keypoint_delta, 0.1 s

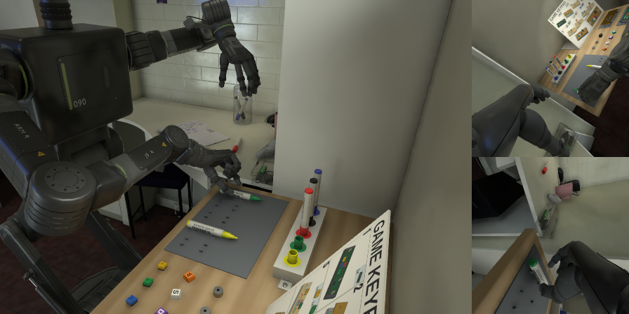R -2 482 781, 62 74 -25, 42 -4 91, 20, tips 15 22 125, 15 71 125, 6 44 74, -10 41 66, -21 39 60. L -5 247 935, 0 100 -1, -60 1 80, 96, tips 15 12 123, 21 -106 124, 4 -106 125, -13 -107 122, -28 -104 102. Base. Camera 513, 0 45 89, 100 -1 0

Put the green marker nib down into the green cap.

R499516501503499505498500494t500505500i500497500m500500500r500500500l500500500 L500500500 B500500500
